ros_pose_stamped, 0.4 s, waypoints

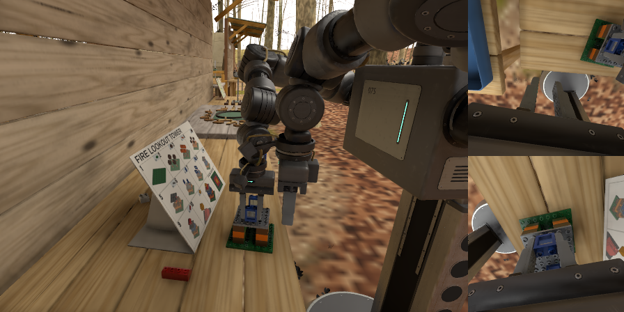R 467 39 861, -1 0 -100, 97 -24 -1, 31. L 420 199 963, 0 0 -100, -25 -97 0, 25. Base. Camera 557 622 1237, -7 -94 -34, -100 7 1
right_pose: {position: {x: 0.4671, y: 0.0386, z: 0.8608}, orientation: {x: -0.786, y: -0.618, z: 0.003, w: 0.002}}
right_gripper: {position: 0.0310}
left_pose: {position: {x: 0.4203, y: 0.1993, z: 0.9627}, orientation: {x: 0.992, y: -0.126, z: 0.000, w: 0.001}}
left_gripper: {position: 0.0248}
base: {forward: 0.0000, left: 0.0000, turn_left: 0.000}

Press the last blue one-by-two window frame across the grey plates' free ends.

right_pose: {position: {x: 0.4674, y: 0.0379, z: 0.8528}, orientation: {x: -0.786, y: -0.618, z: 0.002, w: 0.002}}
right_gripper: {position: 0.0003}
left_pose: {position: {x: 0.4201, y: 0.1990, z: 0.9628}, orientation: {x: 0.992, y: -0.126, z: 0.000, w: 0.000}}
